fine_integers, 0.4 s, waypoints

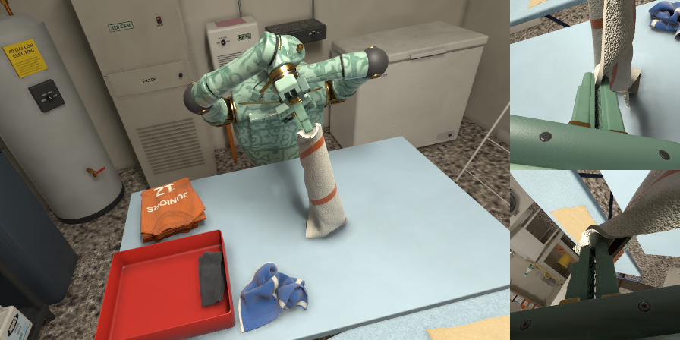R 663 -45 1199, 65 22 -73, -75 33 -57, 4. L 490 5 1077, 84 14 -53, -16 -86 -48, 3. Base. Camera 1304 -243 1584, -80 7 -60, 18 98 -12
66317,-4494,119855,-14692,19114,-3083,395,48990,502,107694,-24104,5308,-12800,326,0,0,0

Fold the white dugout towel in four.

64703,-7757,121355,-12040,20415,-1833,0,47563,3813,112694,-22936,7744,-11656,470,-6,8,0
